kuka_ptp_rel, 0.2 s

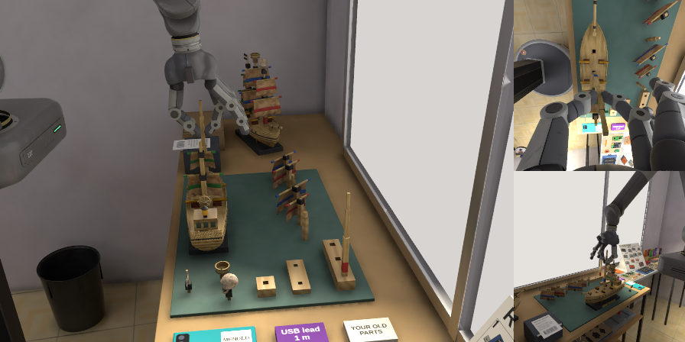R joints -63 18 -35 127 4 40 3, 434 219 273, 9 1 -100, 99 10 9, 2, tips 0 -14 175, 30 94 177, 0 11 177, -30 94 176. Torso joints 845. Base. Camera 598 -830 668, -4 90 -43, 100 3 -3

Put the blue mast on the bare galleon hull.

PTP_REL {A1 -0.31, A2 -0.29, A3 0.06, A4 0.86, A5 0.08, A6 -0.82, A7 0.56}
GRIP(0.0)
